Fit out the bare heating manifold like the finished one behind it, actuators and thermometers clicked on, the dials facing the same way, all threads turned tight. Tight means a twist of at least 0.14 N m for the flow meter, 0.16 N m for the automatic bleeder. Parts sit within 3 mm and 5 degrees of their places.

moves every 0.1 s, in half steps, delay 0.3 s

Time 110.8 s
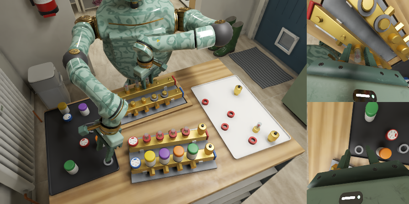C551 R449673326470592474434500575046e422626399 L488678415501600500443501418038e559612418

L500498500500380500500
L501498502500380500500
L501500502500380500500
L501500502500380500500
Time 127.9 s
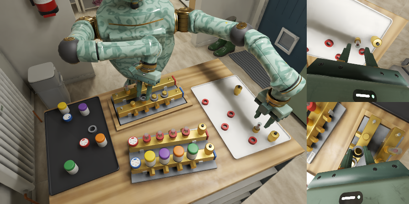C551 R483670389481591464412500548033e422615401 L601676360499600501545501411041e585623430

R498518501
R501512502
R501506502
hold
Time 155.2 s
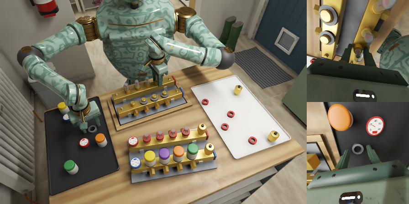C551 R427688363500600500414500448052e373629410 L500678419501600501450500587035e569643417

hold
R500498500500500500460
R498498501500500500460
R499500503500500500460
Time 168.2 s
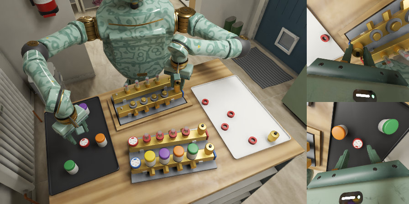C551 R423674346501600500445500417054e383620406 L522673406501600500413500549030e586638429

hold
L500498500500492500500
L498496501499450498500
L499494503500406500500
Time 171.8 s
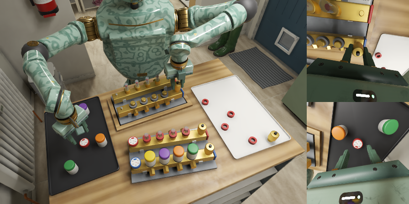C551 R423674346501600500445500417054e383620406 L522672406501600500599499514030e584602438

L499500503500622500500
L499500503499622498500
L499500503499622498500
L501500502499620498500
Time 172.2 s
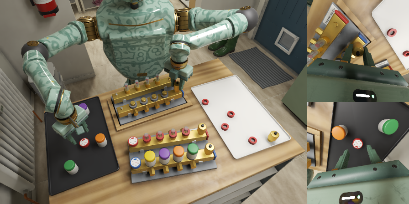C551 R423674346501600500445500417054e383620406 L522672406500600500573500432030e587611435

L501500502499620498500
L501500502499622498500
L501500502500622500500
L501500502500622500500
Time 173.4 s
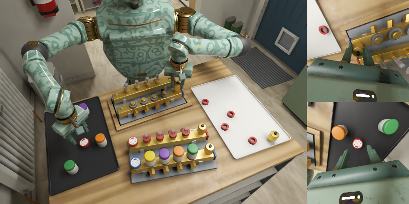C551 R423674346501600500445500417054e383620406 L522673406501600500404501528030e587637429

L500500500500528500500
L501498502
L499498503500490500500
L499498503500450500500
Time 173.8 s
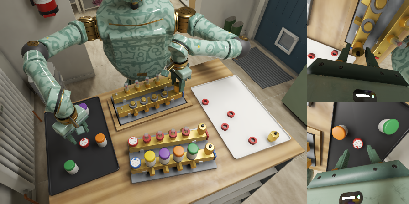C551 R423674346500600500445500417054e383620406 L522673405501600500449500586044e586639429

L501498502500406500500
L501498502498382501500
L499498503498378501500
L498498501500380500500
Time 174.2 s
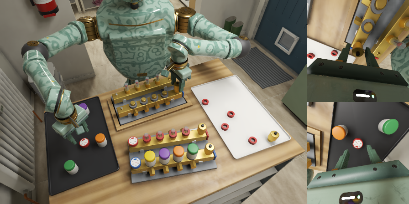C551 R423674346501600500445500417054e383620406 L522673406501600501438500579044e586637429

L500498500500380500500
L500498500500378500500
L499498503498378501500
L499498503498380501500
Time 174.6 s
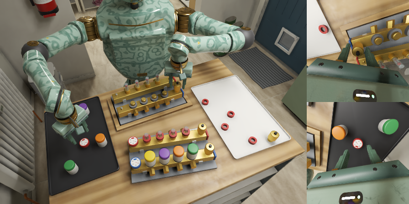C551 R423674346501600500445500417054e383620406 L522673406501600500400501504044e588628431

L501500502501380502500
L500500500501380502500
L500498500500380500500
L498498501500378500500
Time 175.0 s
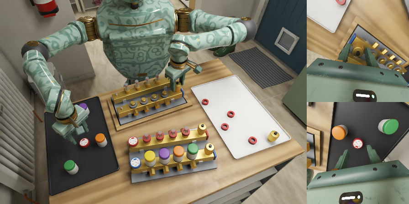C551 R423674346501600500445500417054e383620406 L522673406501600500434501425044e588619433

L498498501500378500500
L500498500500380500500
L501498502498380501500
L501498502498378501500
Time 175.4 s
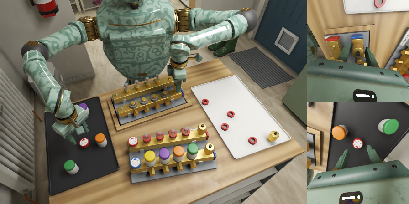C551 R423674346501600500445500417054e383620406 L522673406500600501517501401044e586611436

L501498502500378500500
L500498500501378502500
L500498500501380502500e487472510
L501498502500380500500e494486505
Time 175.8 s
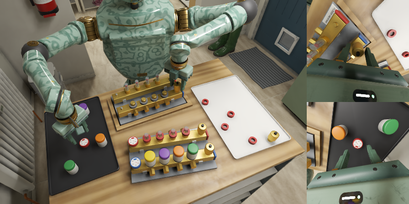C551 R423674346500600500445500417054e383620406 L522673406501600500587500451044e584602438

L501500502500386500460e500498500
L499500503500428500460
L501500502500474500469
hold
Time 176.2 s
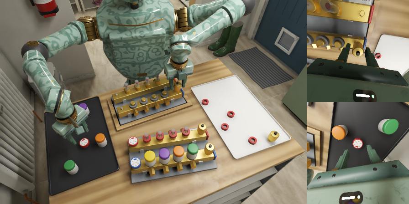C551 R423674346500600500445500417054e383620406 L522673406500600501593499537044e581596440

hold
hold
hold
hold
L499500503500548500500
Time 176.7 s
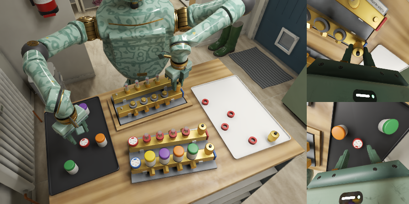C551 R423674346501600500445500417054e383620406 L522673406501600501576499565030e580595440

L499500503500598500500
L499500503500620500500
L499500503500622500500
L499500503500622500500
L499500503500622500500
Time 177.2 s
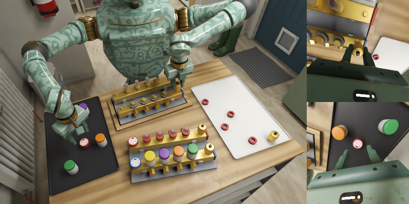C551 R423674346501600500445500417054e383620406 L522673406501600501594499535030e582599439

L499500503500622500500
L499500503500622500500
L499500503500622500500
L499500503500622500500
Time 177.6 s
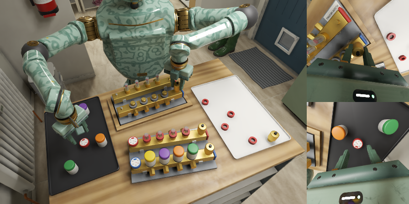C551 R423674346501600500445500417054e383620406 L522673406500600500580500440030e586608436

L502500504499622498500
L502500504499620498500
L501500502500620500500
L501500502500622500500e498548487
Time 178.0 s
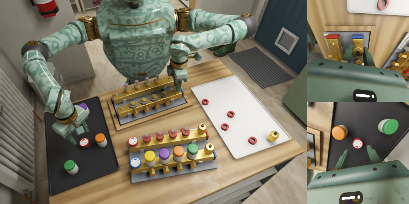C551 R423674346501600500445500417054e383620406 L522673406500600501504501400030e588617434

L501500502500622500500
L501500502500622500500
L501500502500622500500
L501498502500620500500
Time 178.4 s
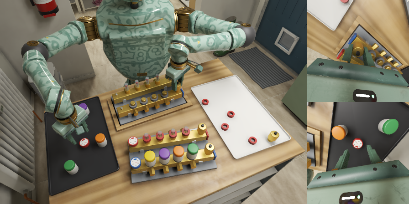C551 R423674346501600500445500417054e383620406 L522673406501600501425501434030e588626432

L501498502499620498500
L501498502499622498500e495528494
L500500500500622500500e496514497
L500498500500614500514e500502500
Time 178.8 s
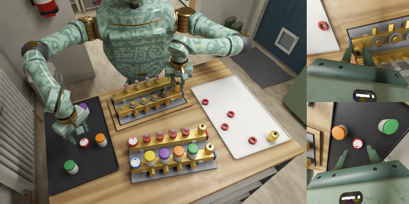C551 R423674346501600500445500417054e383620406 L522673406501600501401501517030e587634430

L500498500499572498500
L501500502499528498500
L499500503500504500500
L499498503501492502500
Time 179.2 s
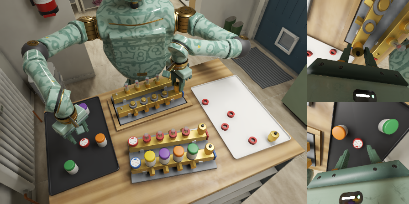C551 R423674346501600500445500417054e383620406 L522673406501600500446500584045e586638429

L501498502500452500500
L501500502500412500500
L499498503498392501500
L499498503498388501500
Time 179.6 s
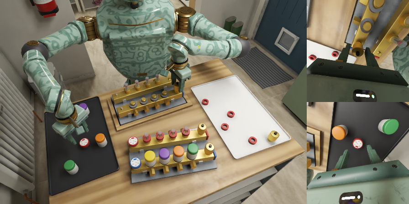C551 R423674346501600500445500417054e383620406 L522673406501600501446500584044e586638429

L500498500500386500500
L500498500500386500500
L500498500498388501500
L499498503498388501500
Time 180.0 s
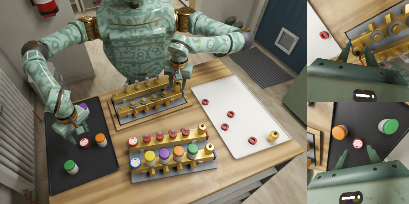C551 R423674346500600500445500417054e383620406 L522673406501600500405501531044e588630431

L499498503501388502500
L499498503501388502500
L500500500500388500500
L500498500500388500500
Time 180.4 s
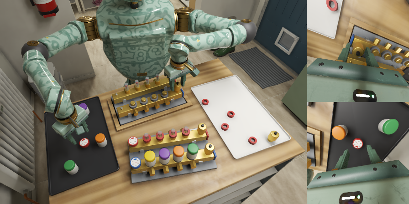C551 R423674346500600500445500417054e383620406 L522673406501600500418501442044e588622432

L500498500500388500500
L500498500500386500500
L500500500500386500500
L501498502498388501500
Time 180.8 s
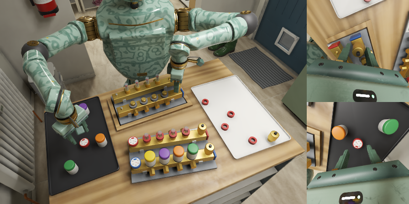C551 R423674346500600500445500417054e383620406 L522673406500600501487501401044e587614435

L501498502498388501500
L499498503500388500500
L498498501501388502500
L500498500501388502500
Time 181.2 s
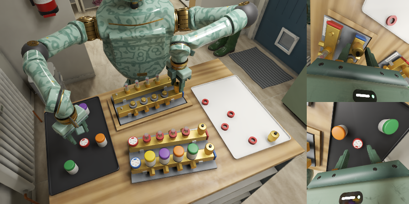C551 R423674346500600500445500417054e383620406 L522673406501600500564500424044e585606437

L503500501500388500500
L501500502500394500460e488478508
L499498503500432500460
L501498502500476500469
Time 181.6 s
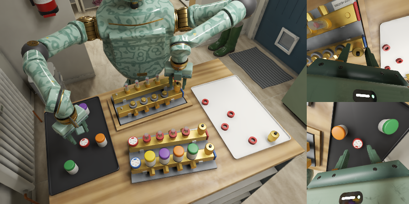C551 R423674346501600500445500417054e383620406 L522673406500600501599500485044e582598439

hold
hold
L501498502500500500500
hold
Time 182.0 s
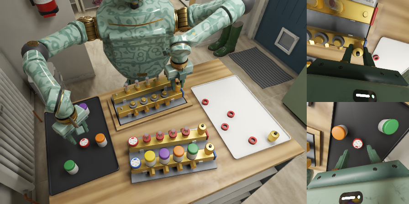C551 R423674346501600500445500417054e383620406 L522673406500600501594499535030e580595440

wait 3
L501498502500548500500
L501498502500596500500
L499498503500616500500
L499498503500616500500
L499498503500618500500
L499498503500618500500
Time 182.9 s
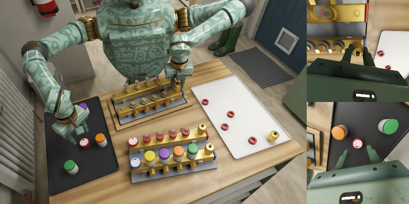C551 R423674346501600500445500417054e383620406 L522673406500600501600500502030e582599439

L499498503500618500500
L499498503500618500500
L499498503500616500500
L499498503499618498500
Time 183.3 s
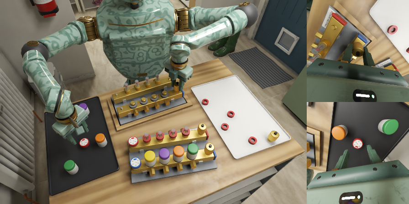C551 R423674346501600500445500417054e383620406 L522673406500600501567500426030e586608436

L499498503499618498500
L499498503500618500500
L499498503500616500500
L500498504500616500500
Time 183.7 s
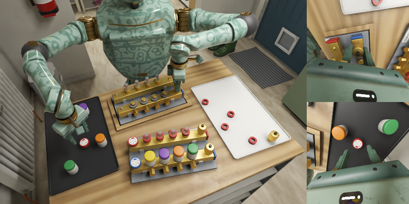C551 R423674346501600500445500417054e383620406 L522673406500600501487501401030e588616434

L499498503500618500500
L501498502500618500500
L501498502500618500500
L501498502500612500500
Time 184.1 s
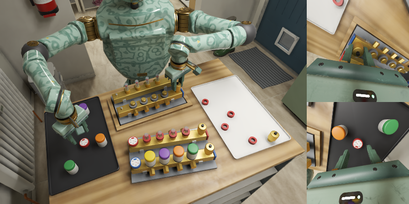C551 R423674346501600500445500417054e383620406 L522673406501600500417501445030e588624432

L501498502500590500500
L501498502499566498500
L501498502499554498500
L501498502500550500500
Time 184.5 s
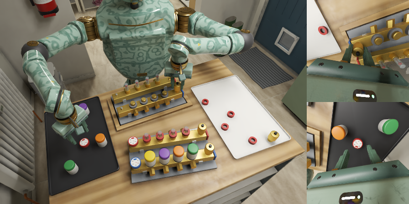C551 R423674346501600500445500417054e383620406 L522673406501600501404500527030e588633430

L501498502500550500500
L501498502499550498500
L501498502499550498500e496504497
L501498502499550498500
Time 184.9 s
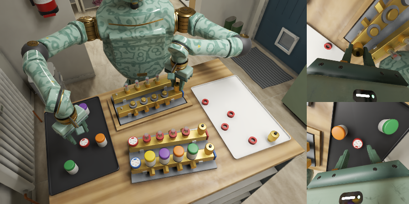C551 R423674346501600500445500417054e383620406 L522673406501600501421500562030e587637429

L501498502499550498500e500498500
L501498502499550498500
L501498502499550498500e499500498
L501498502499548498500e500494500
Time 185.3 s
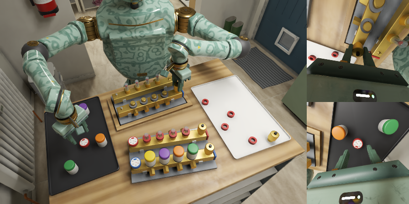C551 R423674346501600500445500417054e383620406 L522673406501600501449500586030e586639429

L501498502497538499500
L501498502498526501500
L499498503500492500500
hold
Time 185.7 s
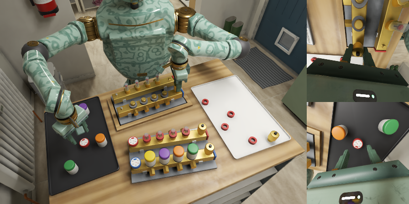C551 R423674346500600500445500417054e383620406 L522673406501600501487500599030e586639429

hold
hold
hold
L499498503500506500500
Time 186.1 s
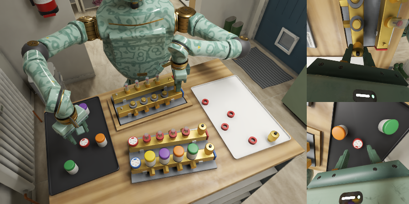C551 R423674346500600500445500417054e383620406 L522673406501600500490500600030e586639429

L499498503500514500500
L499498503500514500500
hold
hold
R501514502 L499498503500502500511
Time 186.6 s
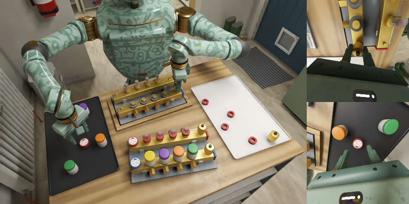C551 R423674346500600500445500417054e383620406 L522673406501600500494500600030e586639429

R501532502
R500550500 L500498500500500500500
R500556500
R501548502
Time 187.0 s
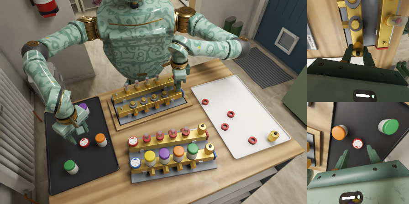C551 R423675346500600500445500417054e383621406 L522673406501600500496500600041e586639429

R499532503
R498518501
R498510501
hold
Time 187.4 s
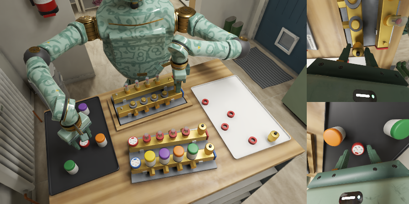C551 R423685346500600500445500417054e383626405 L522673405501600500496500600041e586639429

hold
hold
R501498502500500500460
R501498502500500500460
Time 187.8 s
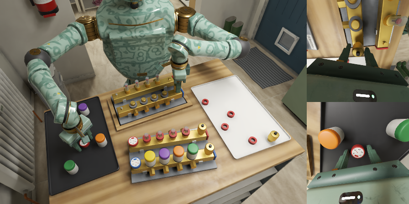C551 R423689346500600500445500417054e382628405 L522673405501600500496500600041e586639429

R500498500500500500460
R500498500500500500490
R501498502500500500490
R501500502500500500490
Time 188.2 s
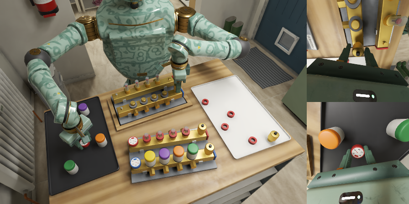C551 R423689346500600500445500417036e382628405 L522673405501600500496500600041e586639429

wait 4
R502484508 L501482502
R509466518 L501460502
R520452542 L503434501500496500500
R532448562 L509422496500490500500e502424510
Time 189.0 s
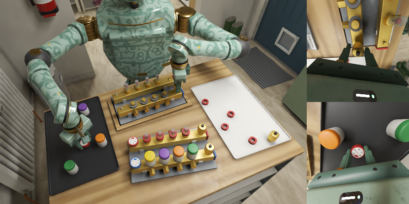C551 R423689346500600500445500417036e383628405 L522673406501600500496500600041e586639429

R541448582 L542436476500470500500
R549450594502502499500 L575462453500450500500
R554454600 L596490441500434500500
R553458603 L600506440500426500500
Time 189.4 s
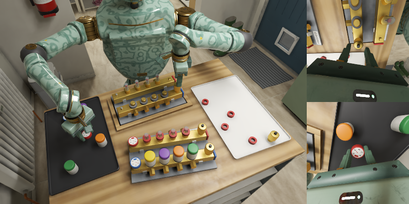C551 R427680353500600499445499417036e379623408 L523661405501600500492500600041e586628430

R552460606 L599516438500416500500
R554462605502502499500 L601520437497410499506
R551468598 L601522437496406500500
R545476590 L601522437494402501500
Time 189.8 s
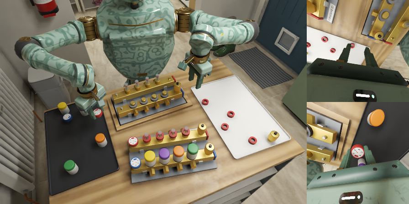C551 R438671374500600499444499417036e376618411 L541657394500600501450499587041e593624437

R537490573 L598522436489400501500
R528504555 L600524435487400500500
R516516530 L602522434485402496500
R505524511 L603522433482404495500
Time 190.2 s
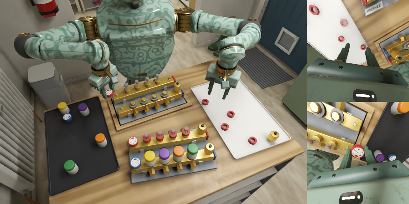C551 R448665394500600499444499417036e378615411 L562662381499600499407499536047e597626441

R499522503 L602522434481410492500
R499516503 L602522436481416487500
L600522440482426484500
R500502500 L591522444485436483500e462502463
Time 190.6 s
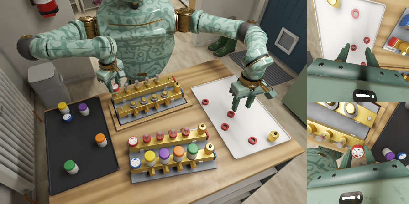C551 R452667401500600500444500417036e380616409 L583666367504599490406500466047e597628441

L573522454488452484500e461500461
L557518466491466486500
L536516478493480490500
L520512486497490493500
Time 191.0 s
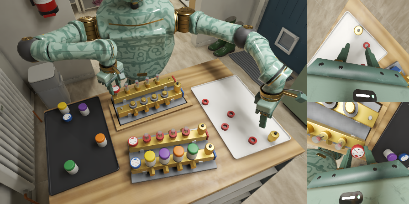C551 R452670401500600500444500417036e380617409 L604671354520597485438501422047e591629434

L508510494498494496500
L501506497
hold
hold
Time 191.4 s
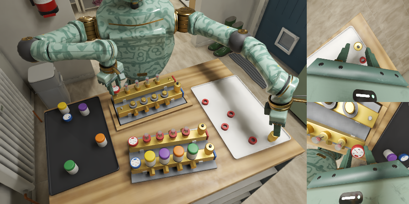C551 R452670401500600500444500417036e380617409 L613674349529594486453501412047e585630428

hold
R498506501
R498510501
R498512501498502501500
R499512503
